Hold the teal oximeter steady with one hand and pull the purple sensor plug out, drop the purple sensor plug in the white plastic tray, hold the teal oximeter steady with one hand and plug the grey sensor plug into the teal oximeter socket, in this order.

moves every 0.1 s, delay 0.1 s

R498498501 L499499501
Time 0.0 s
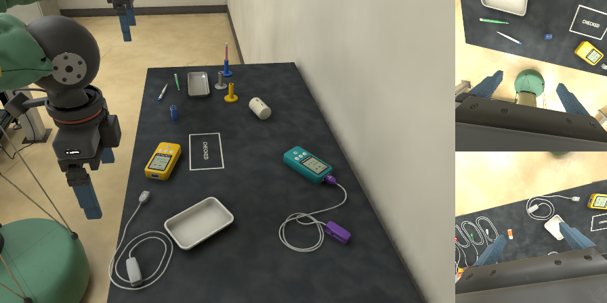C540 R452597349500600500490500600110e342515290 L431596506500600500509500400110e386581617

R492501497500498500500 L506502498500502499500e504495496
R483504490500494500496 L516506493500504498497e505482495
R473508482500490500500 L527510487500507496500e509471489
R464511476500486500500 L537514482500510495494e514478484
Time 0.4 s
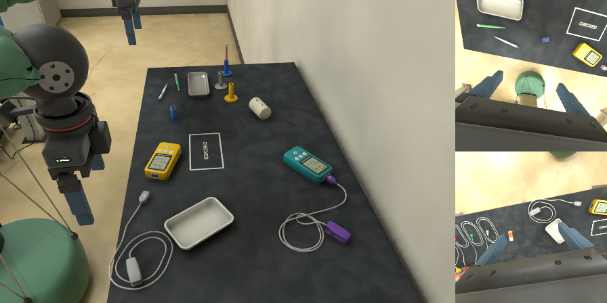C540 R444600343500600500479500598106e336521285 L440600501504600500501500400104e388572615

R463514477500487500500 L538516483500509495500e516497482
R471508483500490500500 L532512486499508495500e515507483
R476506487499491500500 L528511490499507496500e514510484
R477505488499491500496e485543485 L527511491499506496500e514507483
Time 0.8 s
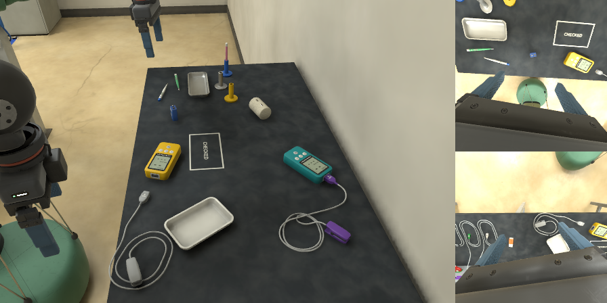C540 R433604336501600500465500594106e323541274 L453605495509600499491500400104e394572608

R478506488499493501500e487542488 L524512490500506496500
R482505488500494501500e489517495 L522508489500506496497
R484503489499495500500e489493500 L521507489499506496500
R484502491499495500500e488482502 L521508491499505497500
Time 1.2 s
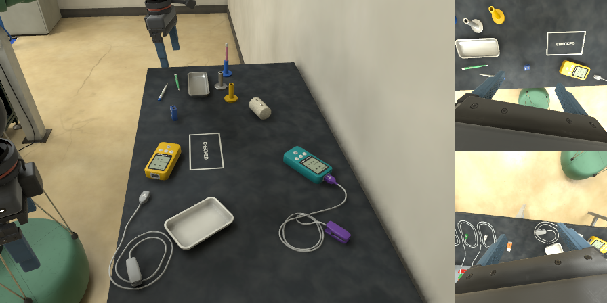C540 R426608331500600500456500590102e315550271 L464610490514599498482500402101e398574603

R483503493500494500500e488481503 L522509492499506497500
R481506492500492500500 L533514485499509495500
R481508490500489500496 L545519479498511494496
R486509493500489500500 L550520475498512493500
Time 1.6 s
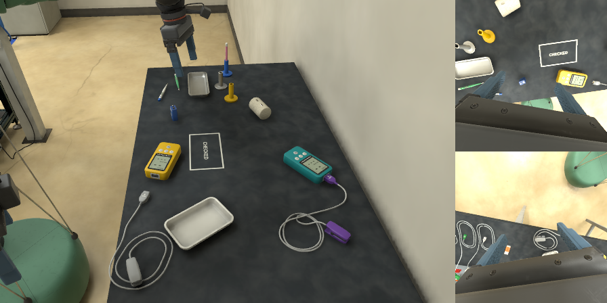C540 R419611328500600500445500584098e305539273 L478617484518598494470500405097e403578595

R491509498500489500500 L553520475497513493500e520515465
R499507505500489500500 L552521475497513493500e519515464
R505505510500489500497 L550519477497512493495e518516463
R511505516500490500500 L545518479497511494500e515515466
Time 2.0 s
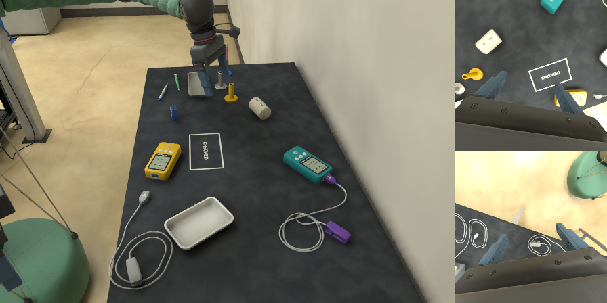C540 R419615329500600500432500574095e306542272 L501626473525596486452500412092e411584581

R516504520500491500500 L540515481497510494500
R516504519500492500500 L533512484497508495500
R511502513500494499500e532585494 L522507488498506496500
R506500509500496499500e528589500 L513504493498504497500
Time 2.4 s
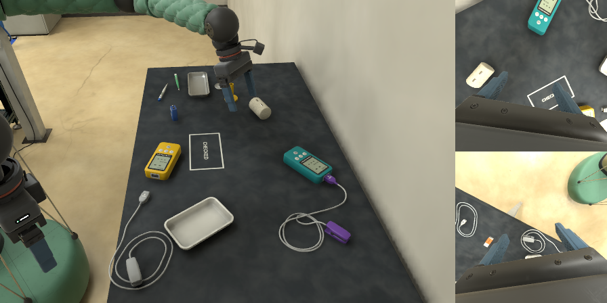C540 R426617335500600500424500565095e318566269 L516633465528594480441500419092e415588571

R505499508499497500497e531592505 L509501496498502498497
R506501509499497500500e533588510 L509502497499502498497
R507502510500497500500e531567513 L511503495499503498497
R508502510500497500500e528550513 L510505494499503499500
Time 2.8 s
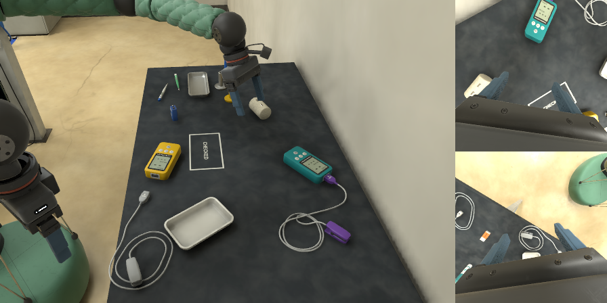C540 R429618339500600500421500561092e328594271 L520635463530593477438500422089e416590567

R508500509500496500500e525537512 L510502495499503499500
R507500509500496500500 L510502495499503498500
R512501515500495500500 L516505491498504498500
R523503524500491499500 L528511485497507497500
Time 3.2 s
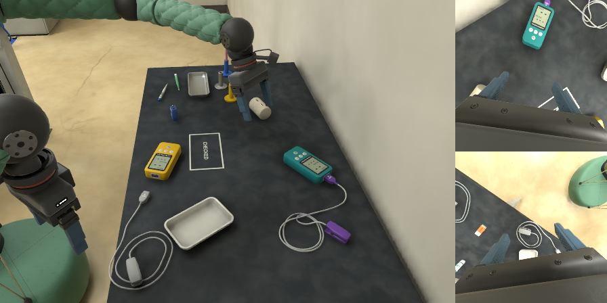C540 R434619344500600500417500556092e337606276 L526637460530592473434500425089e417592562

R532506532500488499496 L537517481497509496497
R537508537499487500500e556527532 L539519478497508497500e510510441
R540507540499485500494e555513531 L536519477497507497500
R540505541500484499500e552509532 L528517478498505497500
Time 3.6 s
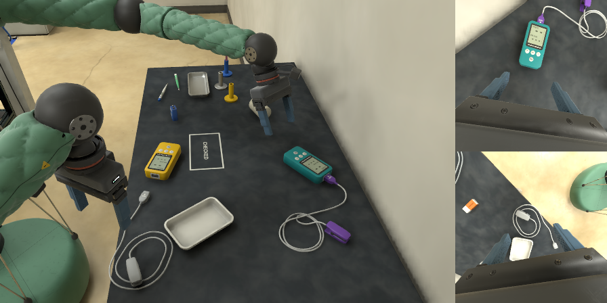C540 R451622359499600500408500538086e360618288 L544646450529589465425499434086e421596541

R538506541500485499497e549510534 L520516480
R539506542500485499500e549509537 L515512482
R541507541501484499500e546510539 L510510487
R540507540501485499500e542498534 L504505493
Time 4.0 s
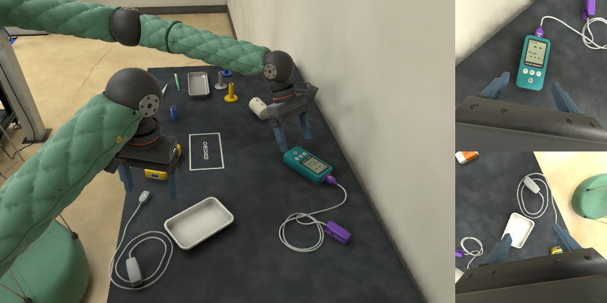C540 R469626376500600500401500515083e381621303 L551652442529589464424499435086e422598523

R539507540500485499496e539478526
R539507539500485499500e538463522
R540507540501485499497e537461524 L497496502500500499500
R540507538501485499500e537476533
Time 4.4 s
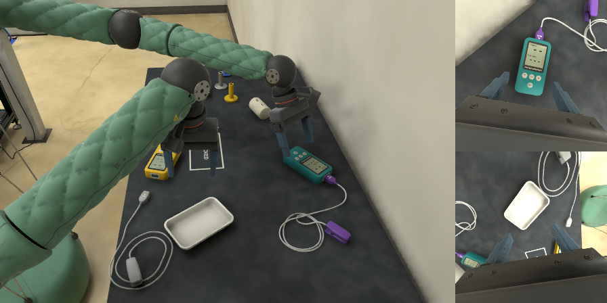C540 R487630394499600499400499492076e397607313 L552653441530588464424500435086e422598522

R541507539501485499500
R539508537501486499500
R535508534500487499497 L498497501
R530506529500489499500
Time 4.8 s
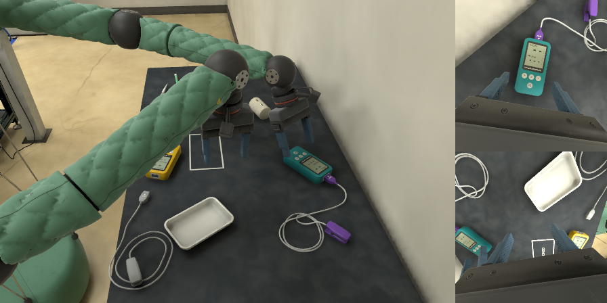C540 R505633410499600499404499471073e411604330 L552653441530588464424500435086e422598521

R525504525501490499500 L497496501
R519504519501492499500
R515504515500494499500
R509502509
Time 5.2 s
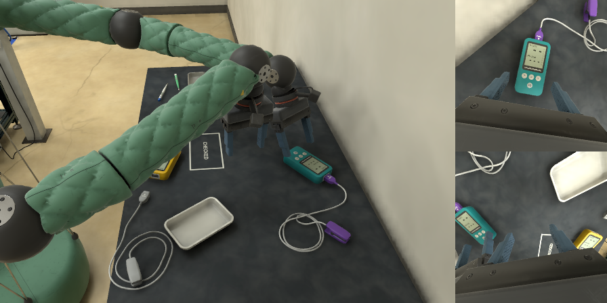C540 R515635419500600500409500459073e417604341 L552653441530588464424500435086e422598522

hold
L497497501
L497497502
hold
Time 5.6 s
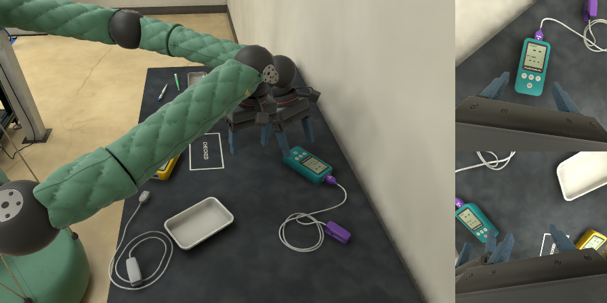C540 R515635420500600500409500459073e418604342 L552653441530588464424500435086e422598522

R499498502
R499497502
R498496502
hold
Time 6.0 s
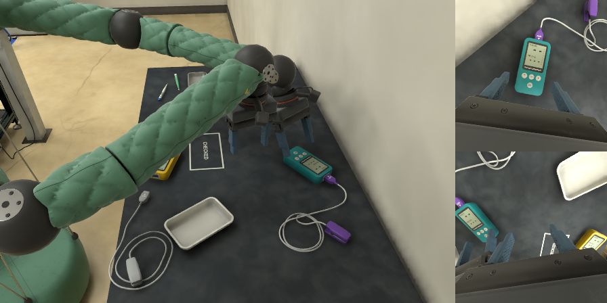C540 R515635420500600500409500459073e418604342 L552653441530588464424500435086e422598522

R498497501500499500500
hold
hold
L497508502
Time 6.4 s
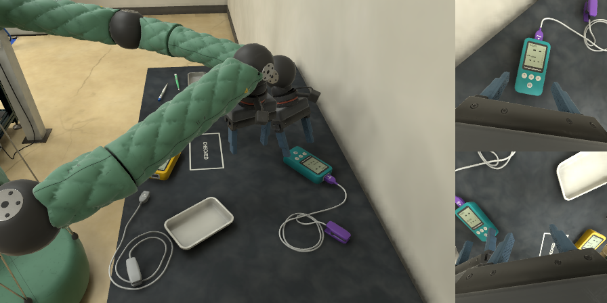C540 R515635420500600500409500458073e418604342 L552653441530588464424500435086e422598522

L496519502
L496521502
L497515501
L497506501
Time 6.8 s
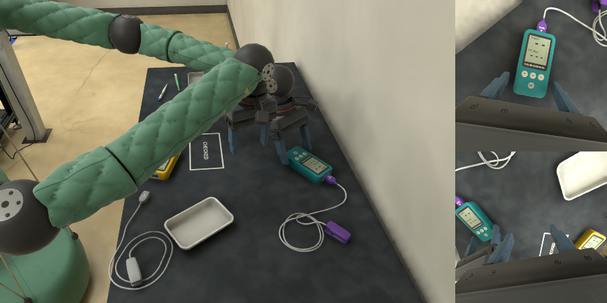C540 R515635420500600500409500458073e418604342 L552662441530588464424500436086e422602520

hold
hold
L497497502500499500460
L497497501500499500460
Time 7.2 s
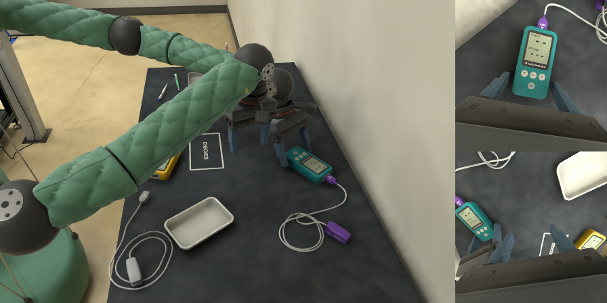C540 R515635420500600500409500458073e418604342 L551662441530588464424500435086e421603521

L497497501500500500460
L498497501500500500460
L498497501500500500490
L497497501500500500490
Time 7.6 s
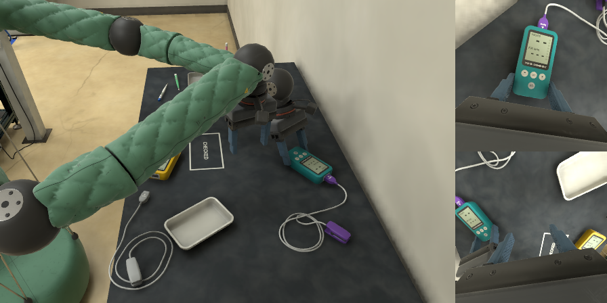C540 R515635420500600500409500458073e418604342 L552662441530588464424500435064e421603520

L497497502500500500490
hold
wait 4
L497492501
L495489502500501500500
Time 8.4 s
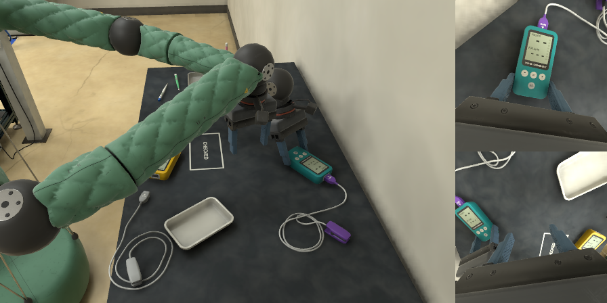C540 R515635420500600500409500458073e418604342 L551662441530588464424500435064e422602521

L489488503499504499500
R500499501 L481490506499507499500
R510503503 L472492510499510499500
R522508503 L466495511499512500500e497509527
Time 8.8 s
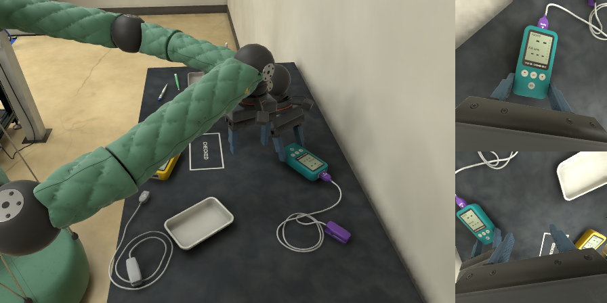C540 R516635420500600500409500458073e419604344 L546659443528588462419500441064e421604533

R533513503 L467499511499512500500
R539516503 L472500508500511500500
R538517503e518497545 L478502506500509500500
R533514502e516494543 L485503504499506500500
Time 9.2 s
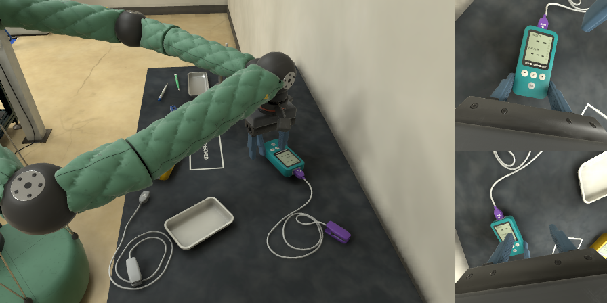C540 R533643421499600500409499458073e424603356 L533660447521588458410501456064e419607547

R526510501 L491505503
R519506502 L495505501
R510503502 L497503500
R502500501
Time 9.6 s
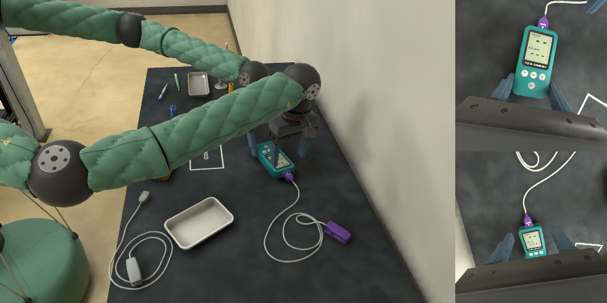C540 R542647422500600500409500458073e428601366 L531662448520588457409500458064e418609549

hold
hold
R499510501500500500479
R500522501500500500467
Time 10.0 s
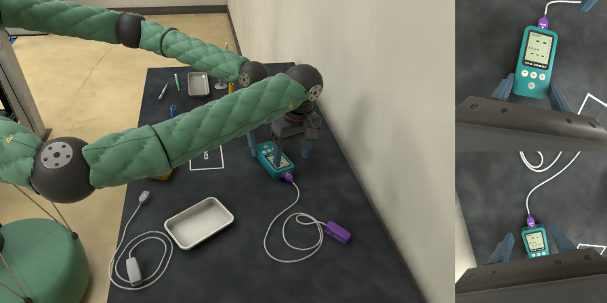C540 R543647422500600500409500458073e428602366 L531662448520588457409500458064e418609549

R500528501 L499500501
R499526500500500500477
R498522500
R499515501
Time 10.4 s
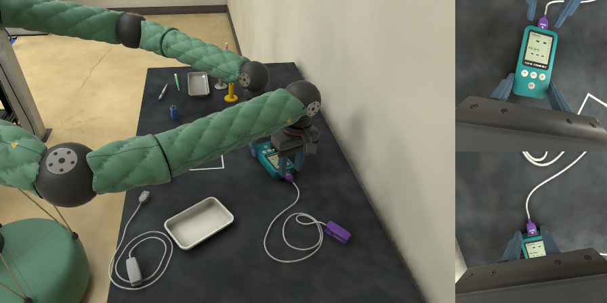C540 R543661422500600500409500458038e427607367 L531662448520588457409500458064e418609548

R499506501
hold
R498498501
hold
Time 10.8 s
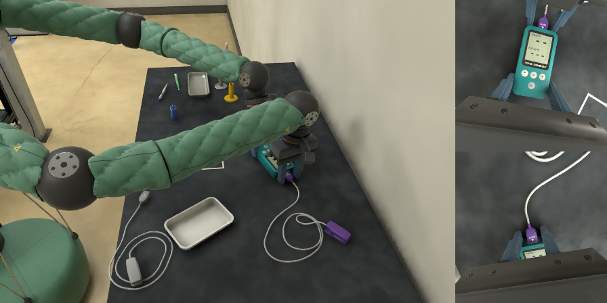C540 R543663422500600500409500458038e427608368 L531662448520588457409500458064e418609548

R499498501500500499462
hold
R498498501500500500500
L498500500
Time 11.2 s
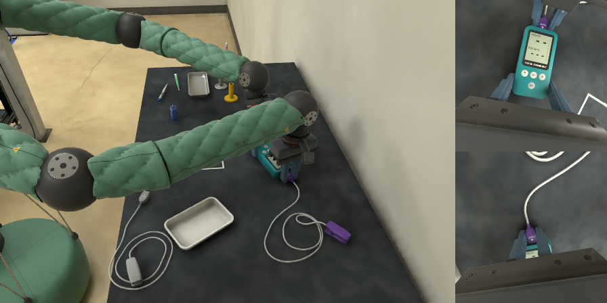C540 R543663422500600500409500458019e427609367 L531662448520588457409500458064e418609548

hold
R499498500
R500498498
R501498497
R501498495
R502498494 L498500501500501500500
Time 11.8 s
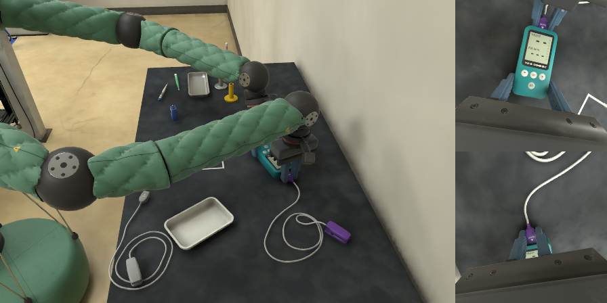C540 R543663421500600501409500458019e427609368 L531662448520588457409500458064e418609548

R502498492
R503498491
R503498491
hold
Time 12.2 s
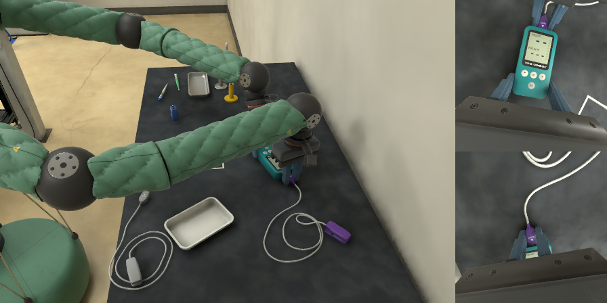C540 R544663418500600500409500458019e427608367 L531662447520588457409500458064e418609548

hold
hold
L498500501
R499496501
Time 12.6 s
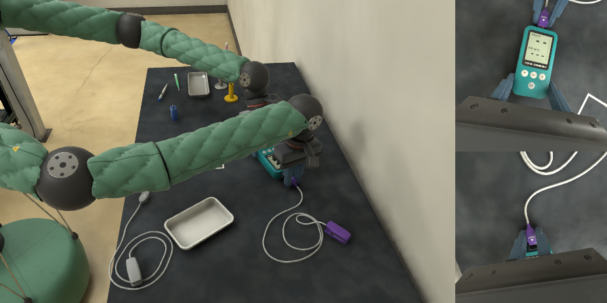C540 R545663418500600500409500458019e427608367 L531662448519588457409500459064e418609548

R498487501500502500500
R498477500500504500500e506489513
R497473500500505500500e506487511
R495475499500506500500
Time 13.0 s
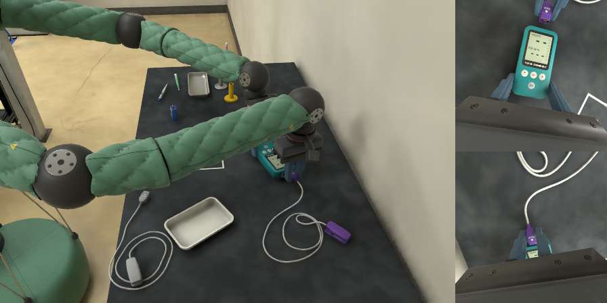C540 R544655418500600500407500464019e427604366 L531662448519588457409500459064e418609548

R491479496500509500500
R485482493500513500500
R475487487500518500500
R466490482500523501500
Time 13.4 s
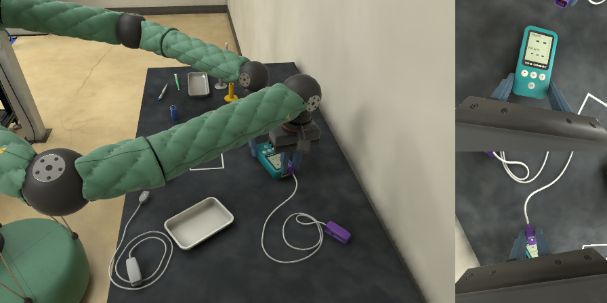C540 R538649414501600500402501481019e424604356 L531662448519588457409500459064e418609548

R457494477501527501500
R452497474501530501500e477515459
R449499472500532501500
R450499473500532501500
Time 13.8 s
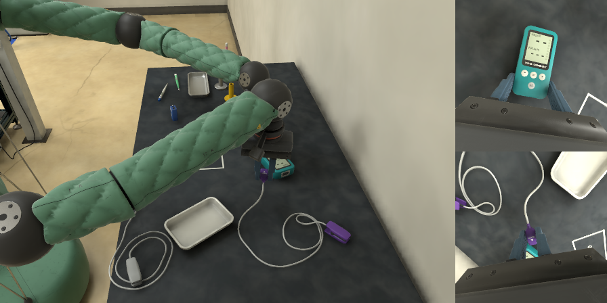C540 R516647402501600500405501531019e412610335 L531662448519588457409500458064e418609548

R452499475500531501500
R455499476500529501500
R459500478500526501500
R464502481501522501500e479506477 L499500501
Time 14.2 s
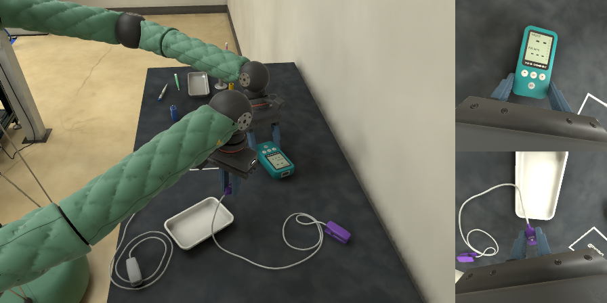C540 R499647392501600500423501564019e399615318 L531662448519588457409500459064e418609548

R471504485501518501500
R476505487500515501500
R484507492500510501500
R490510496500506500500
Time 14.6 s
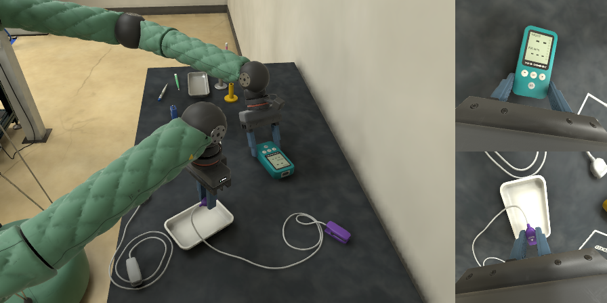C540 R489650387500600500439500579019e391616310 L531662448519588457409500459064e418609548

R495513499
R498515500
R499509501
R499502501
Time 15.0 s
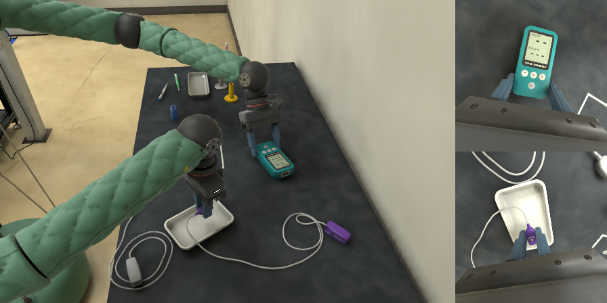C540 R488656386500600500441500580019e389618309 L531662448519588457409500459064e418609548

hold
hold
R500505500
R500513499
R500514499 L498500500
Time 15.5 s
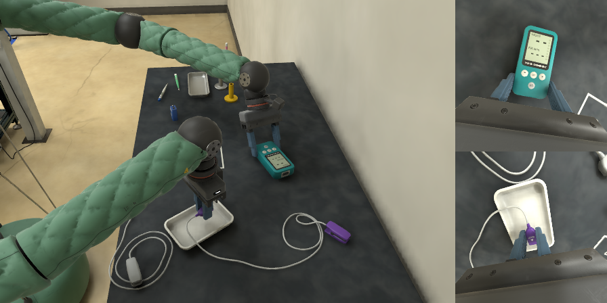C540 R488660386500600500440500580019e388620309 L531662448519588457409500459064e418609548

R500510500500500500517
R500504500
hold
L498500501
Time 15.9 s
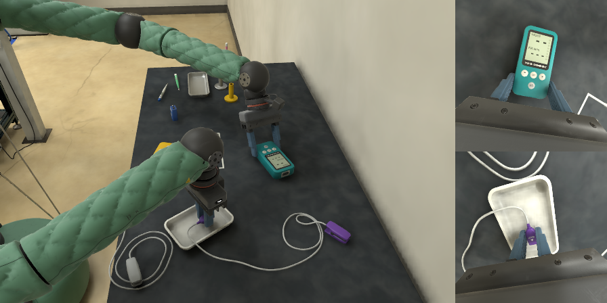C540 R489663385500600500440500580035e388621310 L531662448519588457409500458064e418609548

R499496501
R499488501500499499500
R499479501500497500500
R497476502500496500500
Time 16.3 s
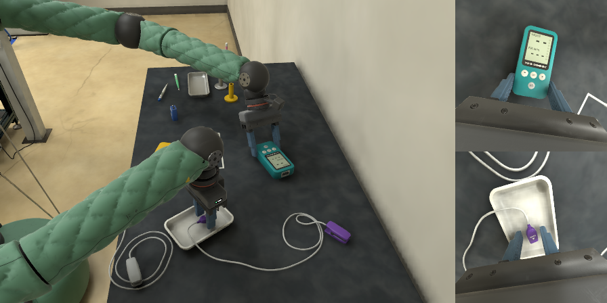C540 R489660385500600500439500580036e389619309 L531662448519588457409500458064e418609548

R495479504500495500500
R488483506499493500500
R481486509499491500500 L499500500
R471489514500486500500e497497496
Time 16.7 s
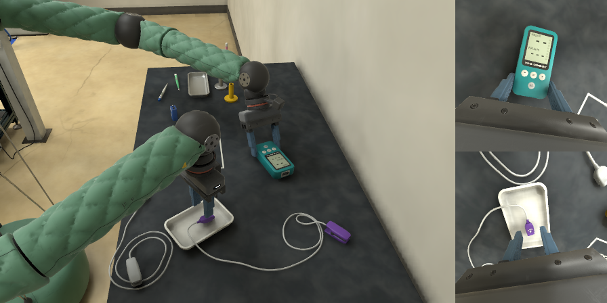C540 R485652387500600500432500574036e388617308 L530662448519588457409500459064e418609548

R463491518500482500503e495496494
R457494521500481500500
R453497523500480500500
R457499520500481501500
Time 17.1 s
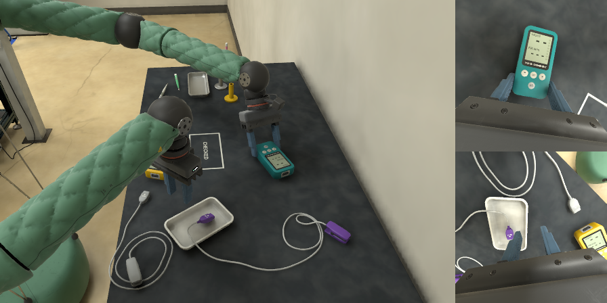C540 R469649395501600500415501553039e384615303 L531662448519588457409500459064e418609548

R461500518500483501500
R466501517501486501500
R472501514501488501500 L499500501
R480502510500491500500
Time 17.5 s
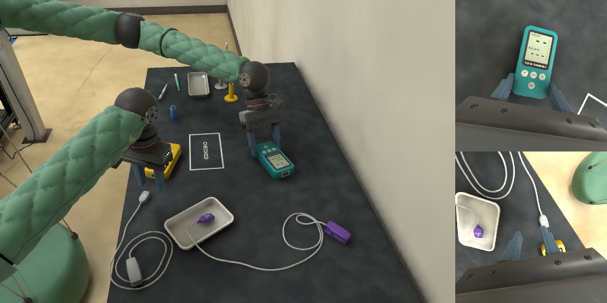C540 R454650402500600500405500532039e381616301 L531662448519588457409500459064e418609548

R485504508500494500500
R492507505500497500500
R496508502
R498505501
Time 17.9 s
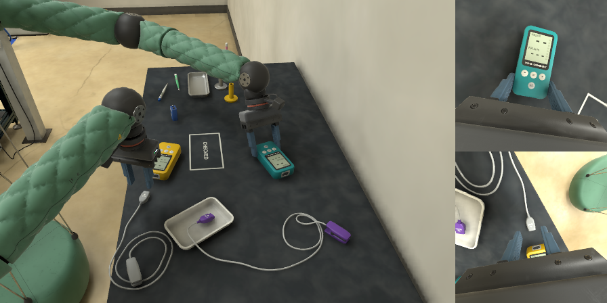C540 R449653405501600500403501524039e380617301 L531662448519588457409500459064e418609548

hold
hold
L498500501
R499500500
